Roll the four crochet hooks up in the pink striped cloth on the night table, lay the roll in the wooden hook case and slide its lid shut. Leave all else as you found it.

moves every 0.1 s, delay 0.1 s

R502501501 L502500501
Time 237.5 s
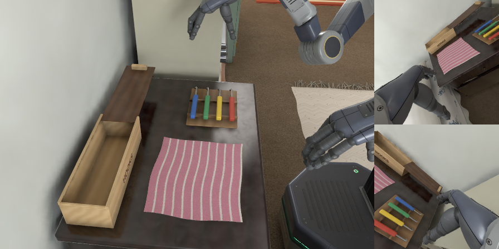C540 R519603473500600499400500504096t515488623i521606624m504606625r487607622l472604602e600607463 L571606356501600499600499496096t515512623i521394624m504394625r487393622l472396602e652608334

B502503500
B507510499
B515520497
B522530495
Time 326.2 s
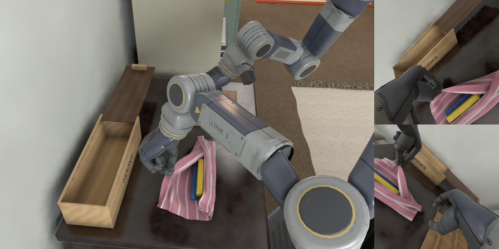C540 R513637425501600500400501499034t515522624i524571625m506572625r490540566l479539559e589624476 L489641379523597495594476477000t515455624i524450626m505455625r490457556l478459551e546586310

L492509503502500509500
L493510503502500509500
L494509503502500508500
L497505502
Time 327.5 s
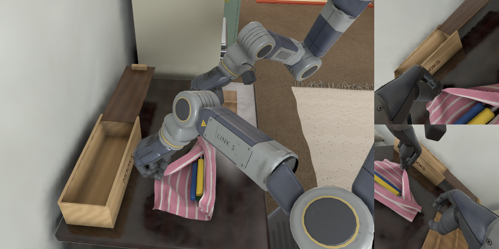C540 R512637423495600497400495502034t515522624i524571625m506572625r490540566l479539559e595626473 L484645380516599496596484476000t515455624i524450626m505455625r490457556l478459551e546588312

R501502493493507515500 L502498501495500483500
R502503493493508515500 L502498501496501483500
R503503493493508515500 L501498501496501484500
R502503492492508515500 L501499501496500485500e484489523
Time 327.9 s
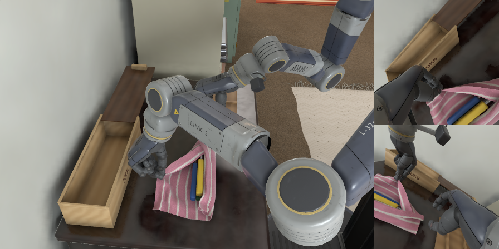C540 R511637420475596490404477513034t515522624i524571625m506572625r490540566l479539559e608630465 L485644380537593491590462477000t515455624i524450626m505455625r490457556l478459551e541584317

R501503490492507514500 L502499501496500487500
R500503487494505510500 L502499501498500492500
R498504483497503506500
R493505479499501504500
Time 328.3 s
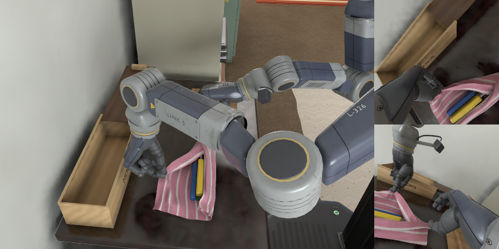C540 R509637413456588483412461527034t515522624i524571625m506572625r490540566l479539559e619630456 L486643380553584487581445479000t515455624i524450626m505455625r490457556l478459551e536580325

R489504474
R486502469
R486501465
R487504467
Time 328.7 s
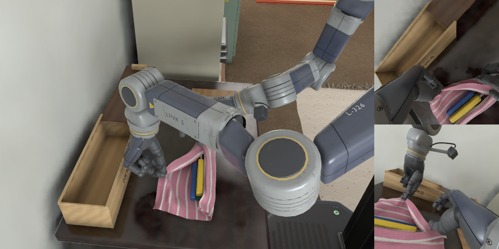C540 R503638400453587484413458527034t515522624i524571625m506572625r490540566l479539559e589626467 L486643380553584487581445479000t515455624i524450626m505455625r490457556l478459551e536580325

R491510478
R495515491
R497517500499500501500
R496515506
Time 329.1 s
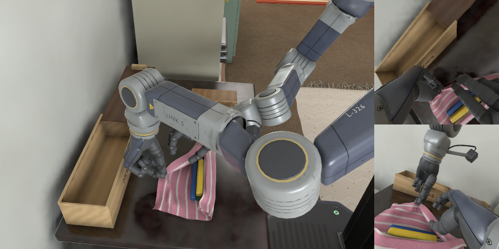C540 R498642391453587484413458527034t515522624i524571625m506572625r490540566l479539559e583624464 L486643380553584487581445479000t515455624i524450626m505455625r490457556l478459551e536580325

R495510512
R493504517 L501500500
R493502519
R494501520
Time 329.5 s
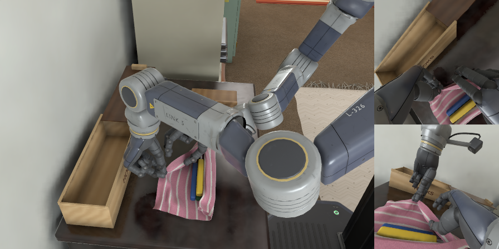C540 R495646396453586483414458528034t515522624i524571625m506572625r490540566l479539559e586625466 L486643380553584487581445479000t515455624i524450626m505455625r490457556l478459551e536580325

R495501521
R494500522
R494500523
R495500523
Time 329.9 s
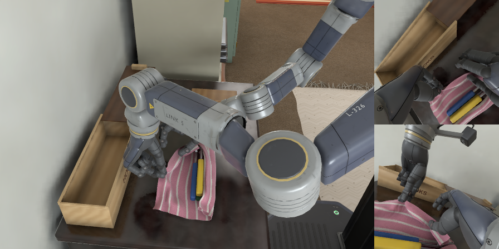C540 R491645405453586483414458528034t515522624i524571625m506572625r490540566l479539559e591626469 L486643380553584487581445479000t515455624i524450626m505455625r490457556l478459551e536580325

R496500522501499499500
R498498520502497498500
R502495517504493496500e489493513
R505492514507488493500e484490518
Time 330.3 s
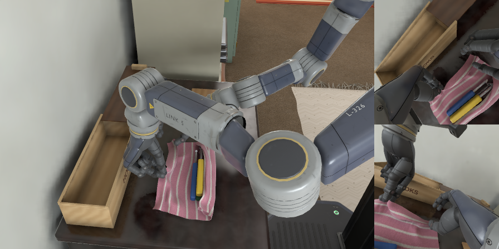C540 R489645413455588483412460524034t515522624i524571625m506572625r490540566l479539559e594626472 L486643380553584487581445479000t515455624i524450626m505455625r490457556l478459551e536580325

R507490513508486492500e480488519
R508490512508486492500
R507491511508487492500
R506493509507489494500
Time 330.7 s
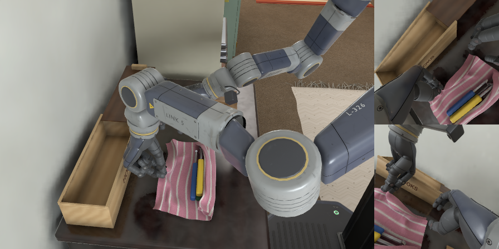C540 R492640418469594486405468501034t515522624i524571625m506572625r490540566l479539559e589622480 L486643380553584487581445479000t515455624i524450626m505455625r490457556l478459551e536580325

R505496506504494497500
hold
R502501501
hold
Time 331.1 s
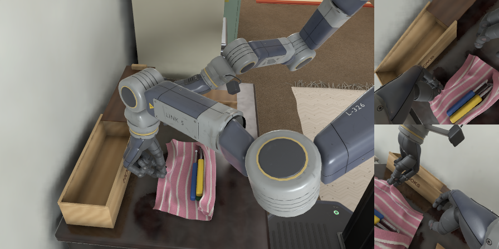C540 R493638420474596489404473492034t515522624i524571625m506572625r490540566l479539559e588620483 L486643380553584487581445479000t515455624i524450626m505455625r490457556l478459551e536580325

hold
R509501495499502502500t500498500i500502500m500502500 L502500501
R518501487497504504500t500494500i500506500m500506500
R528501477496506507500
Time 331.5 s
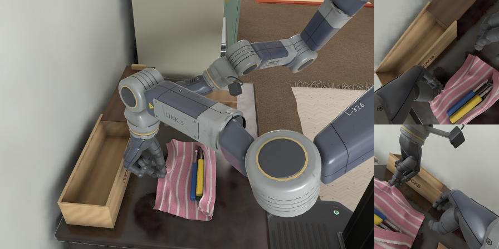C540 R495638418471595489405471495036t515521624i524572625m506573625r490540566l479539559e589621482 L486643380553584487581445479000t515455624i524450626m505455625r490457556l478459551e536580325

R535501471496509509500e523515472
R541502468495510510500e528513470
R541502469495510510500e526509472
R533505474496509509500e511504482
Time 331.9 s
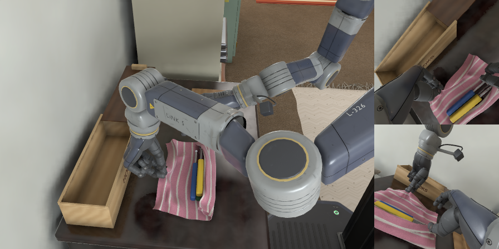C540 R509638404458589486410459510045t515517624i524577625m506577625r490540566l479539559e604628469 L486643380553584487581445479000t515455624i524450626m505455625r490457556l478459551e536580325

R525510479498506507500
R514515483499503504500
R507518484
R503519485
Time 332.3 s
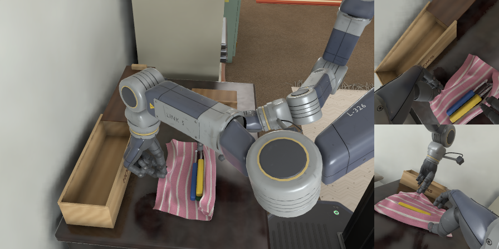C540 R517643392449585487414452518046t515516624i524577625m506578625r490540566l479539559e604629464 L486643380553584487581445479000t515455624i524450626m505455625r490457556l478459551e536580325

R501517486500499500500
R498511492
R494505498
R492500502
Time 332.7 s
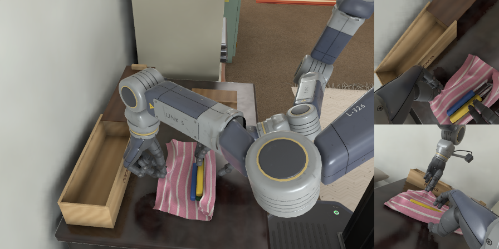C540 R515647387449585487414451518046t515516624i524577625m506578625r490540566l479539559e595628464 L486643380553584487581445479000t515455624i524450626m505455625r490457556l478459551e536580325

R493497504
R494494504
R495492503
R495491503
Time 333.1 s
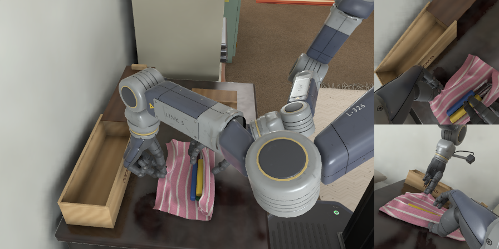C540 R511644388449585487414452518046t515516624i524577625m506578625r490540566l479539559e592627464 L486643380553584487581445479000t515455624i524450626m505455625r490457556l478459551e536580325

R494492503
R493493503
R491494504
R490496504
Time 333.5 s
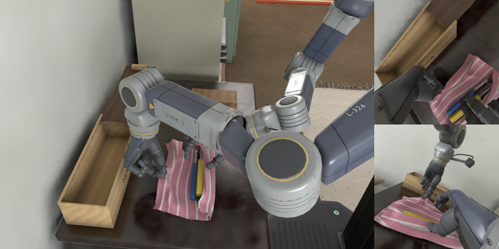C540 R508641388449585487414452518046t515516624i524577625m506578625r490540566l479539559e589626464 L486643380553584487581445479000t515455624i524450626m505455625r490457556l478459551e536580325

R491497504
R495498503
Re486494499
hold
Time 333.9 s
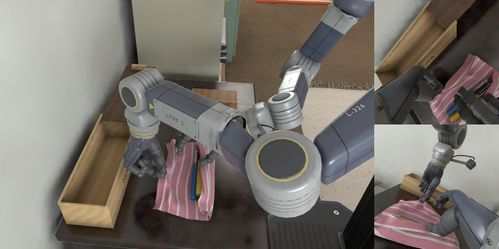C540 R504640389449585487414452518046t515516624i524577625m506578625r490540566l479539559e586625464 L486643380553584487581445479000t515455624i524450626m505455625r490457556l478459551e536580325

hold
hold
hold
R506498501
R512495501
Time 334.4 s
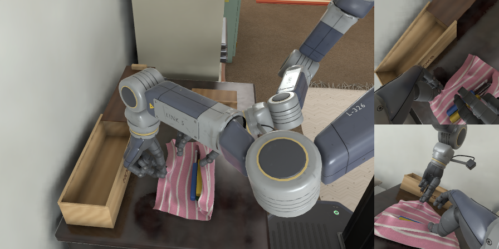C540 R505639389449585487414452518046t515516624i524577625m506578625r490540566l479539559e586625464 L486643380553584487581445479000t515455624i524450626m505455625r490457556l478459551e536580325

R517497499
R519502499
R516507500
R510511501
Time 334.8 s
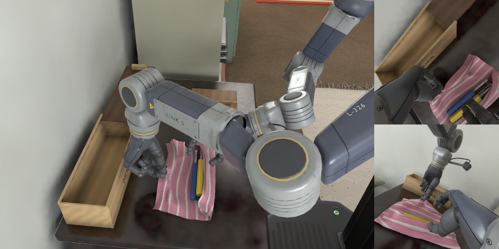C540 R512639388449585487414452518046t515516624i524577625m506578625r490540566l479539559e590626464 L486643380553584487581445479000t515455624i524450626m505455625r490457556l478459551e536580325

R504513502
R502513502
R501509502
hold
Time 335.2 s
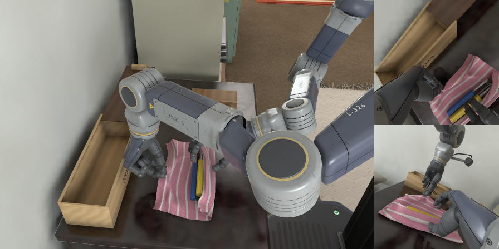C540 R512643387449585487414452518046t515516624i524577625m506578625r490540566l479539559e592627464 L486643380553584487581445479000t515455624i524450626m505455625r490457556l478459551e536580325

hold
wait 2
R504507502
R505511502
R502508503
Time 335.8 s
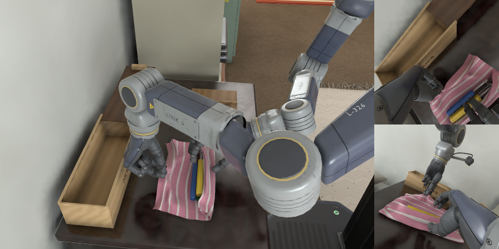C540 R512644387449585487414452518046t515516624i524577625m506578625r490540566l479539559e593627463 L486643380553584487581445479000t515455624i524450626m505455625r490457556l478459551e536580325

R498503503
R496499503e481495500
R496497503e481495500
R496496504e483495499
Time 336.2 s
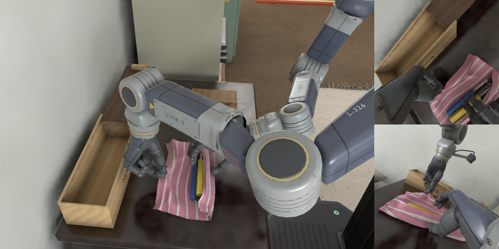C540 R511646387449585487414452518046t515516624i524577625m506578625r490540566l479539559e592627464 L486643380553584487581445479000t515455624i524450626m505455625r490457556l478459551e536580325

R496496503
R496497503
R496498503
R497497503
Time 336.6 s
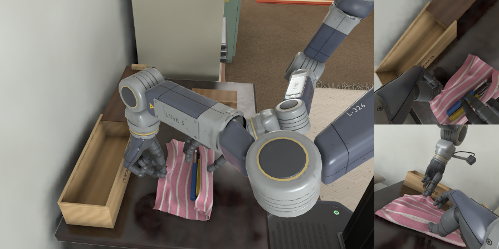C540 R509644388449585487414452518046t515516624i524577625m506578625r490540566l479539559e590626464 L486643380553584487581445479000t515455624i524450626m505455625r490457556l478459551e536580325

R498496502
R499494502
R499494503
R497495503
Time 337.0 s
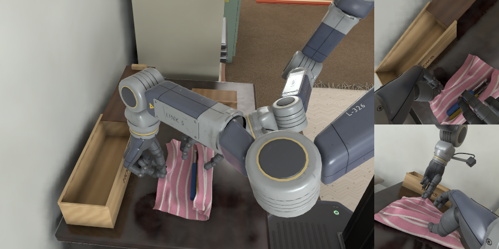C540 R507641388449585487414452518046t515516624i524577625m506578625r490540566l479539559e588626464 L486643380553584487581445479000t515455624i524450626m505455625r490457556l478459551e536580325

R496496503
R496497502
R496497502
R498498503
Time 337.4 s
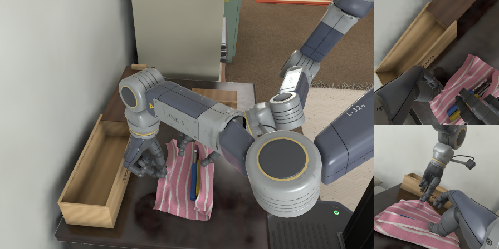C540 R504639389449585487414452518046t515516624i524577625m506578625r490540566l479539559e585625464 L486643380553584487581445479000t515455624i524450626m505455625r490457556l478459551e536580325

R500500502
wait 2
R502501502
hold
R503500502
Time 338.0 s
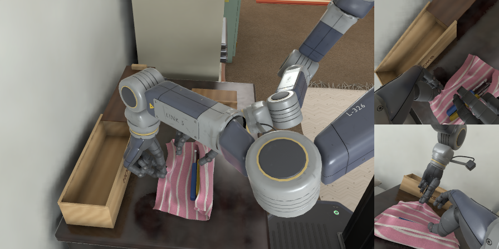C540 R504639389449585487414452518046t515516624i524577625m506578625r490540566l479539559e585625464 L486643380553584487581445479000t515455624i524450626m505455625r490457556l478459551e536580325

R506498501
R510496501
R516499500
R519503499
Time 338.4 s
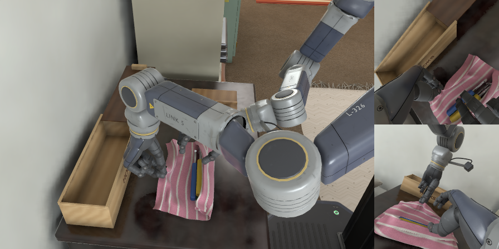C540 R506637388449585487414452518046t515516624i524577625m506578625r490540566l479539559e586625464 L486643380553584487581445479000t515455624i524450626m505455625r490457556l478459551e536580325

R514508500e497499498
R507512501e494498499
R502515502e494498499
R501515502e494498499
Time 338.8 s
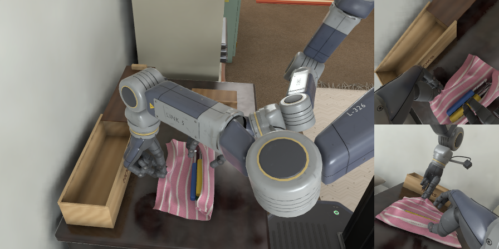C540 R511641388449585487414452518046t515516624i524577625m506578625r490540566l479539559e590626464 L486643380553584487581445479000t515455624i524450626m505455625r490457556l478459551e536580325

R501509503e492498499
hold
R502501502
hold
hold
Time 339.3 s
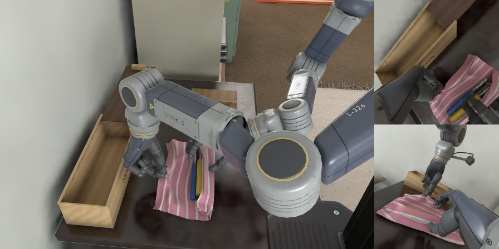C540 R511644388449585487414452518046t515516624i524577625m506578625r490540566l479539559e591627464 L486643380553584487581445479000t515455624i524450626m505455625r490457556l478459551e536580325

R501503502
R500504503
R499501503
R498498503
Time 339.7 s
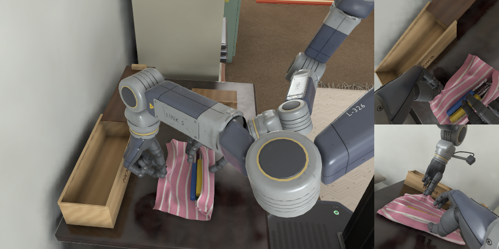C540 R510644388449585487414452518046t515516624i524577625m506578625r490540566l479539559e591627464 L486643380553584487581445479000t515455624i524450626m505455625r490457556l478459551e536580325

R499495502
R499493502
R499493502
R498493502
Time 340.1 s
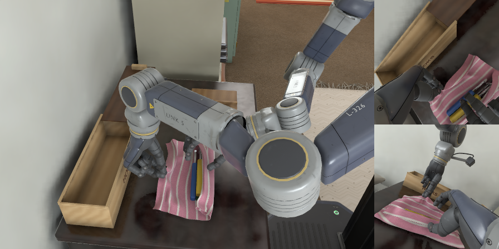C540 R509642388449585487414452518046t515516624i524577625m506578625r490540566l479539559e589626464 L486643380553584487581445479000t515455624i524450626m505455625r490457556l478459551e536580325

R495494503
R492496504
R489499504
R488501504
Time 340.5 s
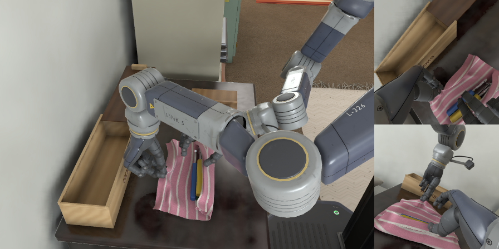C540 R506639388449585487414452518046t515516624i524577625m506578625r490540566l479539559e587625464 L486643380553584487581445479000t515455624i524450626m505455625r490457556l478459551e536580325

R487503504
R488506504
R490509503
R491509504
